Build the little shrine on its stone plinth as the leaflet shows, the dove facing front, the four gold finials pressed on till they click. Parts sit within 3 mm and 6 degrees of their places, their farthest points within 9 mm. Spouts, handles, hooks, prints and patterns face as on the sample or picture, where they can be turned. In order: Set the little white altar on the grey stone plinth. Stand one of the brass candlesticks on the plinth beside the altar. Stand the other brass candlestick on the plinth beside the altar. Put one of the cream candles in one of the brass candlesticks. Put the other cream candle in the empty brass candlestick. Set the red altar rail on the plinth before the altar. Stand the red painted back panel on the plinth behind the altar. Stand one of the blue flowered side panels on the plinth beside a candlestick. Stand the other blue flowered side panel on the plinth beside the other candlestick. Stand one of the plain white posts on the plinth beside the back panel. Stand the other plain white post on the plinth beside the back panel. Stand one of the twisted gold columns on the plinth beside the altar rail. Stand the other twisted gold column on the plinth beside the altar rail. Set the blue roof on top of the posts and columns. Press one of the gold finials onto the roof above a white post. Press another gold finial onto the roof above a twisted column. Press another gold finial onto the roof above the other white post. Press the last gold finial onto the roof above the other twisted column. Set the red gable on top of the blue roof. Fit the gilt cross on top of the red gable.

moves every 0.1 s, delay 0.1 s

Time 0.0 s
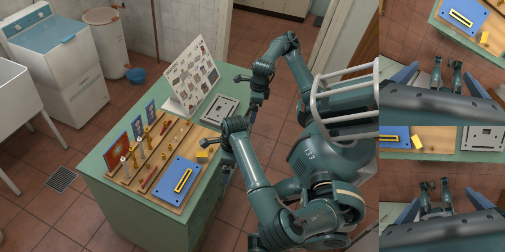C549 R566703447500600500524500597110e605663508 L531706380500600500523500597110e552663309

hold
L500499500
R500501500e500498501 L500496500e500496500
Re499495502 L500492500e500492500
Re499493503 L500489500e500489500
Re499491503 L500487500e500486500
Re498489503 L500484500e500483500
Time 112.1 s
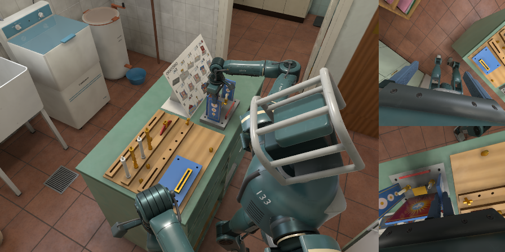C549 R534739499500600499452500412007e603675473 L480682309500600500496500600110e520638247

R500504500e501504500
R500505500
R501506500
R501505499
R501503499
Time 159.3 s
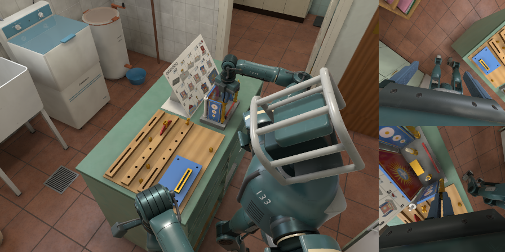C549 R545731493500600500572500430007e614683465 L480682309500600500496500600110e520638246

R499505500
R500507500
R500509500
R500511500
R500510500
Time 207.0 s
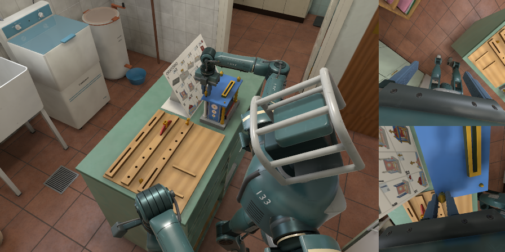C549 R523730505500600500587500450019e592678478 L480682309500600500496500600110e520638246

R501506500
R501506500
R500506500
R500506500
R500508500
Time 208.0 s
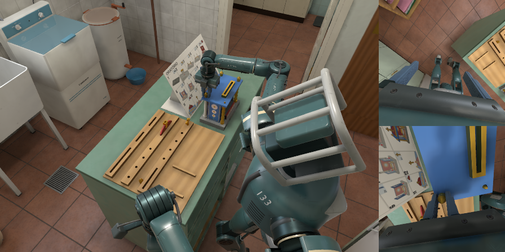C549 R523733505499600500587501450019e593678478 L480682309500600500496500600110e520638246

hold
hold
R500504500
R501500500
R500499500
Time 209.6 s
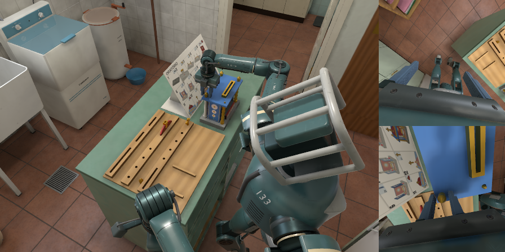C549 R523730505499600500587500450032e593678478 L480682309500600500496500600110e520638246

R496474496500502500500
R487485483500508499500
R477500470500513500503
R471511462500517500500
R470516460500519500500
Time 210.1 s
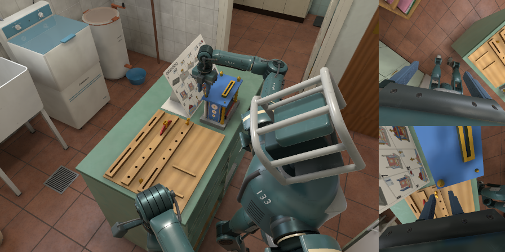C549 R516724496500600500579500439035e587678480 L480682309500600500496500600110e520638246

R470519459500519500500
R469519459500519500500e471506507
R469519459499519500500
R469519459499519501500
R469519459500519501500
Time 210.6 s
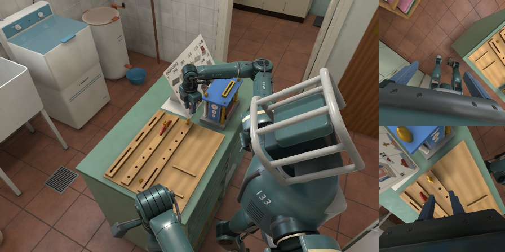C549 R497735473500600500551500414035e571679483 L480682309500600500496500600110e520638246

R469519459500519500503
R469519460500519500500
R469518460500519501500
R469517460500519501500
R469516459499519500500
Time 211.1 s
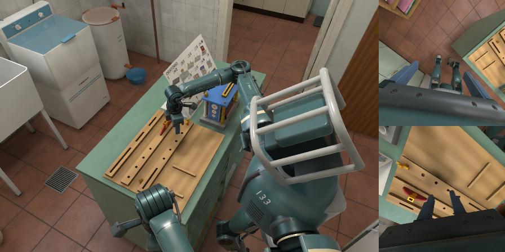C549 R482744454500600500522500402038e548683482 L480682309500600500496500600110e520638246

R468515460499519500500
R468514460500519500500
R468513460500519501500e456507479
R468512459500519501500
R467511460500519501500
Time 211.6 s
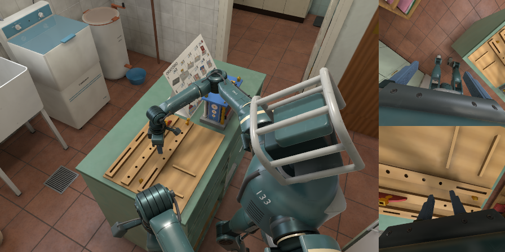C549 R464751433500600500487500401038e523688472 L480682309500600500496500600110e520638246

R468513461500519500500
R469514463500517500500
R473514467500515500500
R480514475500512501500
R486513482500509501500
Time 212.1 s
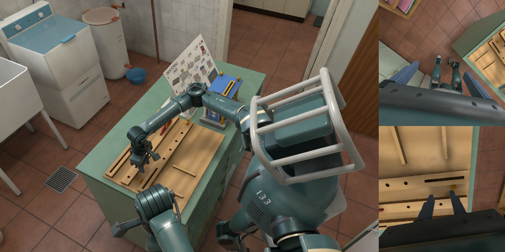C549 R448758414501600500457500410038e506693457 L480682309500600500496500600110e520638246

R490512489500505501500
R494510493500503500500
R498508497
R499505499
R500503500
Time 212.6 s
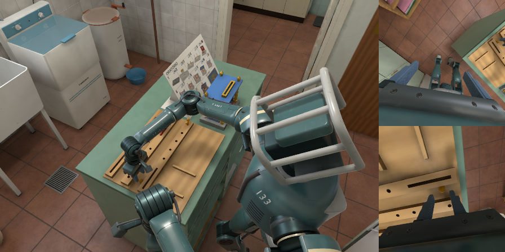C549 R444764410501600500451500413038e503696453 L480682309500600500496500600110e520638246

R500502500
hold
hold
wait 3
R500506500
R500511500
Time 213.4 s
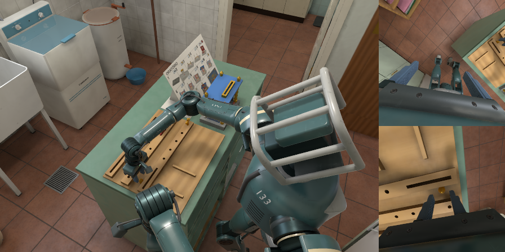C549 R444765410500600500451500413038e503696453 L480682309500600500496500600110e520638246

R500516499
R500517500
R501516500
R500512500
R500507499
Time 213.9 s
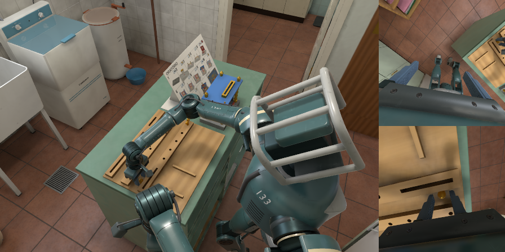C549 R444773410501600500451500413038e503700451 L480682309500600500496500600110e520638246

hold
R500500500
R500500500500500501471
hold
hold
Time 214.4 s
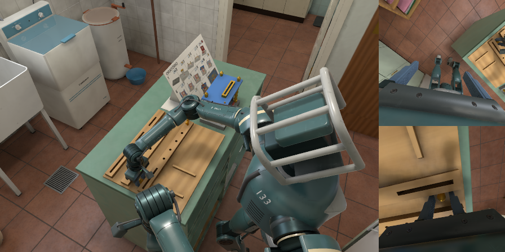C549 R444774409500600500451500413026e503700451 L480682309500600500496500600110e520638246

hold
hold
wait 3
R500499500
R501494501
R503488503500499500500
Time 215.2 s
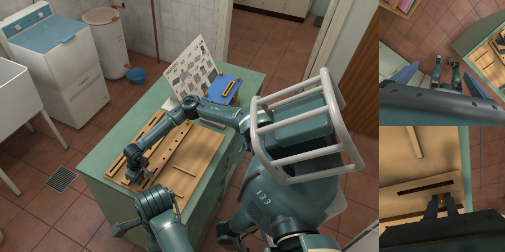C549 R444773410500600500451500413019e503700452 L480682309500600500496500600110e520638246

R510483510499495500500
R520480519499490499500
R530478528500486499500e525483533
R535479534500483499500
R538481536500482499500
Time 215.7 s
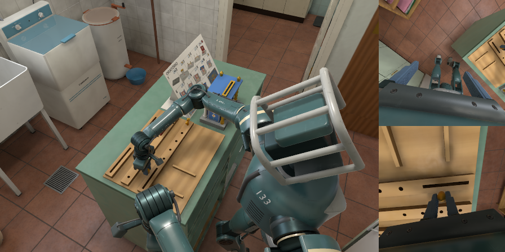C549 R456762420500600500469500405019e514693465 L480682309500600500496500600110e520639246

R539482537500481499500
R539483537500481500500
R538483537500481500500
R538482536500481500500
R538482536500481499500
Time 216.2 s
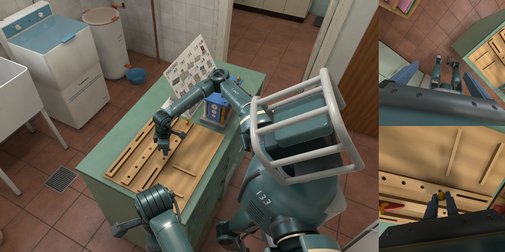C549 R477753439499600500504500400019e539686480 L480682309500600500496500600110e520639246

R538482536500482499500
R538483537500482499500
R539482536500481500500
R539482535500481500500
R539481534500482500500
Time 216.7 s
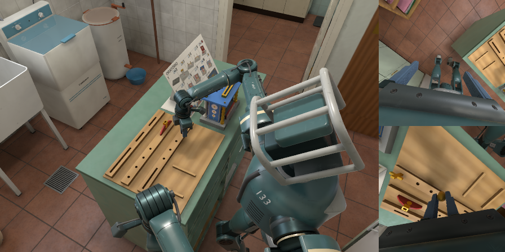C549 R498743458499600499537500407019e568679484 L480682309500600500496500600110e520639246

R539480534501482500500e552494493
R540480533501482499500e552496490
R541480532500482499500e549495486
R541480532500482499500e547495483
R541480532500482499500e542498482
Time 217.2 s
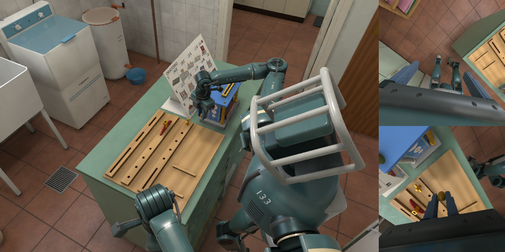C549 R522732476500600500567500426019e595676477 L480682309500600500496500600110e520639247

R540480531500483500500e537500481
R538482530501484500500
R533487525501485499500
R527491521500488499500
R520497516500491500500
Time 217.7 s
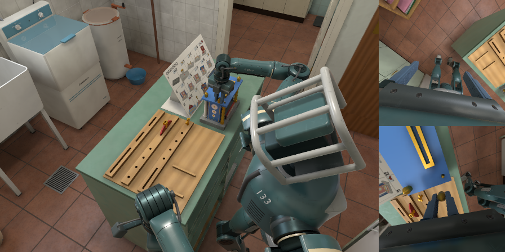C549 R540724489500600500584500446019e611675467 L480682309500600500496500600110e520638246

R514500511500494500500
R509503507500496500500
R506505504500497500500e504504497
R503506502e501505499
R501504501
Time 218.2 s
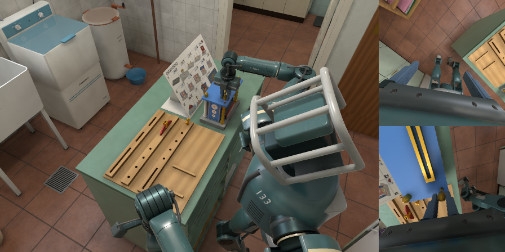C549 R544726492500600500587500451019e614676465 L480682309500600500496500600110e520638246

R500503501
hold
hold
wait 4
R500502500
R500504500
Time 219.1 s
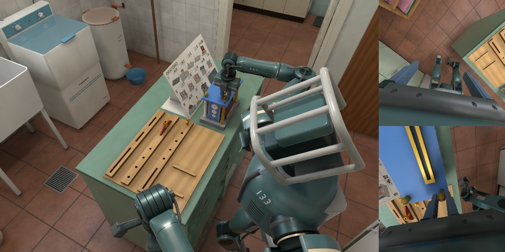C549 R544727492500600500587500451019e614676465 L480682309500600500496500600110e520638246

R500505500
R501505500500500499500
R501505500
R500505500
R500506500
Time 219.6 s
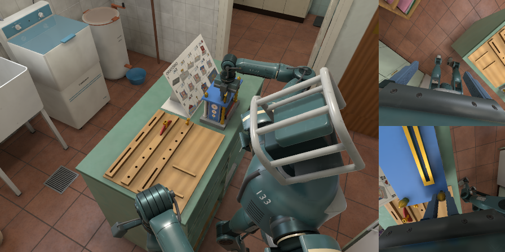C549 R545730492500600500587499451019e614676465 L480682309500600500496500600110e520638246

R500506500
R500505500
R500505500
R500506500
R500508500
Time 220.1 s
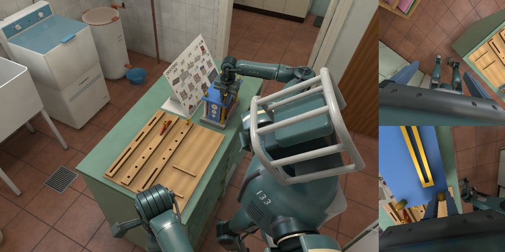C549 R544732492500600500587500451019e614677465 L480682309500600500496500600110e520638246

R500510500
R501511500
R501512500
hold
hold
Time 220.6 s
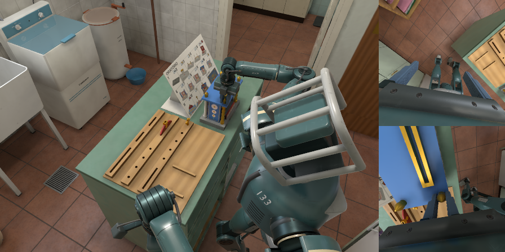C549 R544733492500600500587500451020e614677465 L480682309500600500496500600110e520638246

hold
R501504500
R501500500
R501499500e500503500
hold
hold
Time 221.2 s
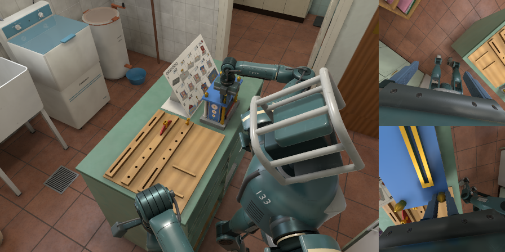C549 R545733492500600500587500451019e614678465 L480682309500600500496500600110e520639247

hold
hold
R500500500
R500500500500500500513
hold
hold
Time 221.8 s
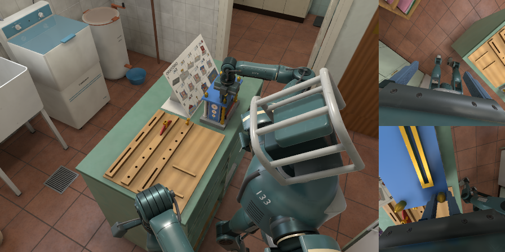C549 R545733492500600500587500451032e614677464 L480682309500600500496500600110e520639247

hold
R500499500
R500493500
R500485500
R498476500
R493472499
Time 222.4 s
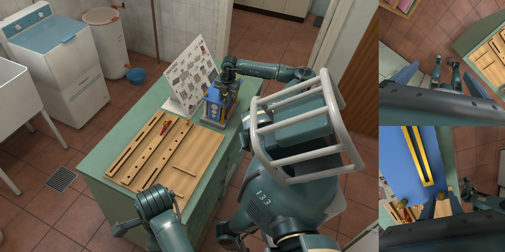C549 R545729492500600500587500451032e614676465 L480682309500600500496500600110e520639247

R475483495e480497515
R457499491500500499503e467501524
R447511490e457502527
R447516491500500500500e454502524
R447518492e452505521
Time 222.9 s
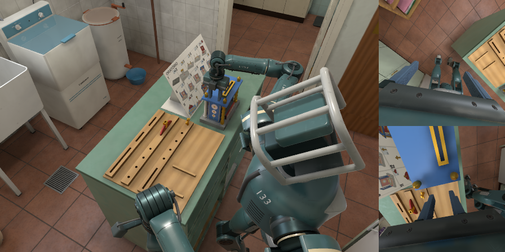C549 R526725489501600500587499451035e596676476 L480682309500600500496500600110e520638246

R448520493
R448522495
R448523496
R448523496
R449523497
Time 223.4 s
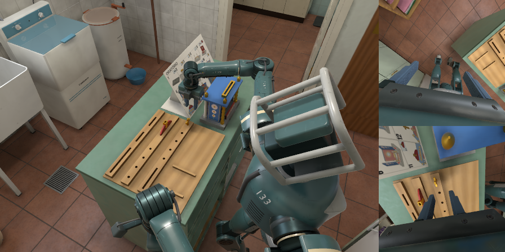C549 R498736487501600499587499451035e569678483 L480682309500600500496500600110e520638246

R450525497
R453525498
R462524499
R472521499
R483517500
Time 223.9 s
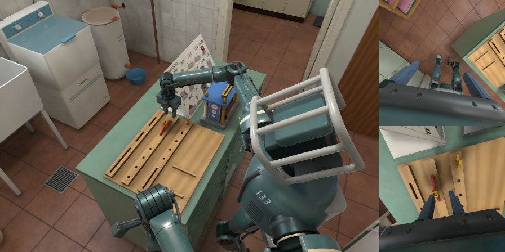C549 R474749486501600499587499451035e546684482 L480682309500600500496500600110e520638246

R490512500
R496509500
R498506500
R499504501
R500502501
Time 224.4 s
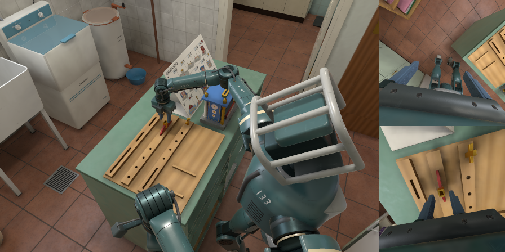C549 R470755486500600499587499450035e543686481 L480682309500600500496500600110e520638246

hold
hold
R500500500
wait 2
R500504499
R500509499500499501500
R499513499
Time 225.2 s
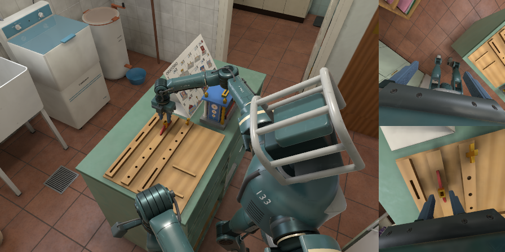C549 R470756486500600500587500451035e543686481 L480682309500600500496500600110e520638246

R500515500
R500513500
R500510500
hold
R500502500
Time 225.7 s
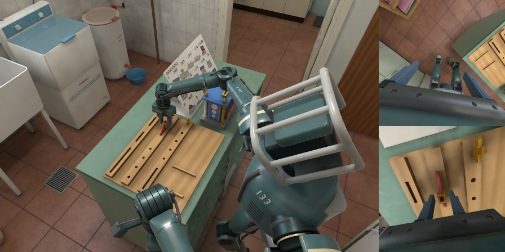C549 R470762486499600500587500451035e542687481 L480682309500600500496500600110e520638246

R500500500
R500500500500500500472
hold
hold
hold
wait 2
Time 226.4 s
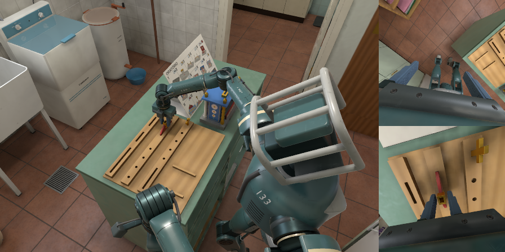C549 R470763486499600500587500451019e542687481 L480682309500600500496500600110e520638246

hold
hold
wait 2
R500497500
R500492500
R500487500
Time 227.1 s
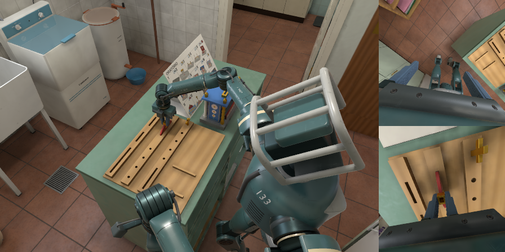C549 R470761486499600500587500451017e542687481 L480682309500600500496500600110e520638246

R500485500
R504481502
R510475506
R519468512
R528462516
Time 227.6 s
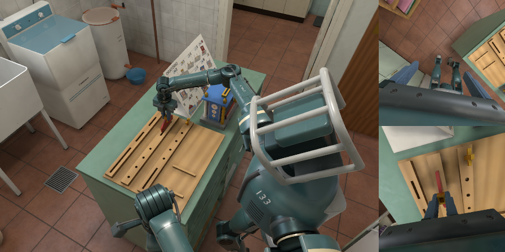C549 R476747489499600500587501451017e548684482 L480682309500600500496500600110e520638246

R533460519
R535460520
R535460521
R536461521e531497501
R537462520e529500500
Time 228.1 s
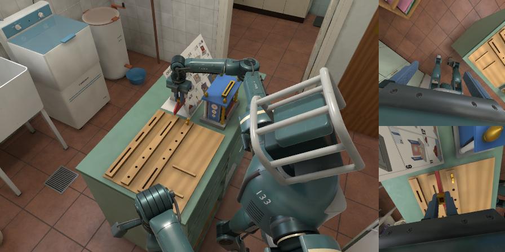C549 R493728498499600500587501451017e567679484 L480682309500600500496500600110e520639246

R538463520
R540466521
R543470520
R547476518e533492493
R551483517e539483489
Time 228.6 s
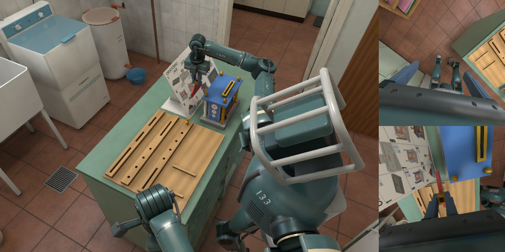C549 R516711508499600499587501452017e583677481 L480682309500600500496500600110e520638246

R554491515e543475484
R555496514e542472480
R552500512e537481480
R545504510500501499500
R535508508
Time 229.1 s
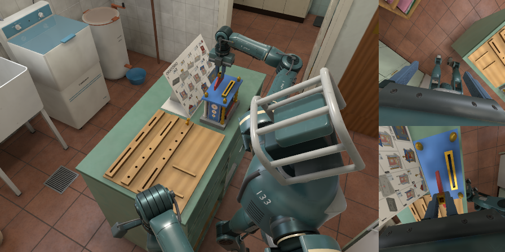C549 R543709514499600500587501451017e603667471 L480682309500600500496500600110e520638246

R525509506
R516509503
R510508502
R505507501
R502505501
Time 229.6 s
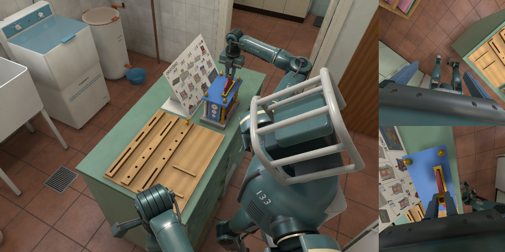C549 R552714516500600500587500451017e608668468 L480682309500600500496500600110e520638246

R501504500
R501503500
hold
hold
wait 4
R499501500500499500500
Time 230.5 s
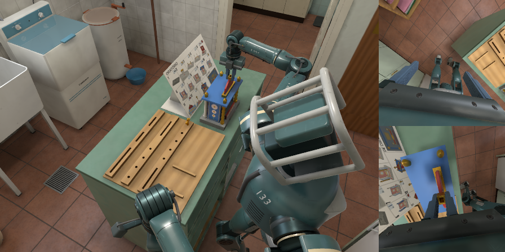C549 R552715516500600500587500451017e609668468 L480682309500600500496500600110e520638246

R499503500
R499504500500499500500
R499505500
R499505499
R499505499
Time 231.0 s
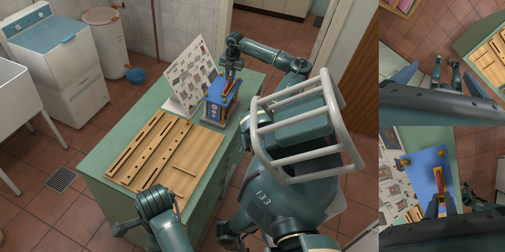C549 R552717516500600500588500452017e608669468 L480682309500600500496500600110e520638246

R500505500
R500505500
R500505500
R500506500
R500506500
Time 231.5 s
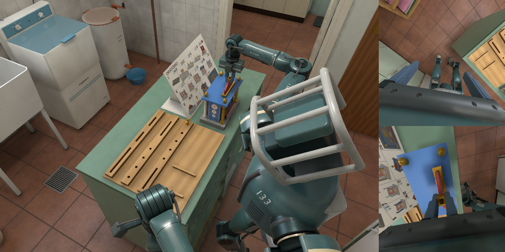C549 R552720515500600500588500452017e609669468 L480682309500600500496500600110e520638246

R499506500
R499505500
hold
R500503500
hold
hold
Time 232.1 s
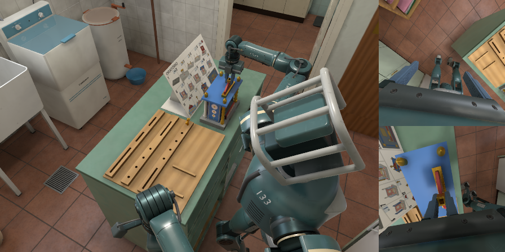C549 R551721515500600500588500452017e609669468 L480682309500600500496500600110e520638246

R500501501
R500500501500500500513
hold
hold
hold
R500499500e501504500
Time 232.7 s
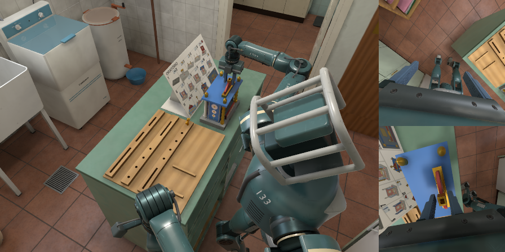C549 R551721516500600500588500452030e609669468 L480682309500600500496500600110e520638246

R500493500
R499486499
R495479497
R488477492
R474484483
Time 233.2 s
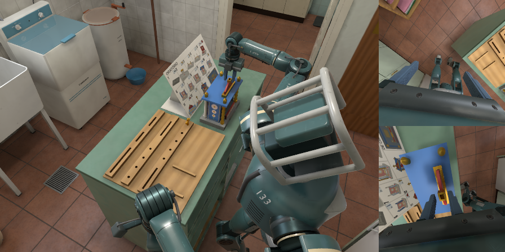C549 R550714515500600500588500452030e607668468 L480682309500600500496500600110e520638246

R462495476500500500497
R457507473
R457515474e479507513
R458523477
R460529480
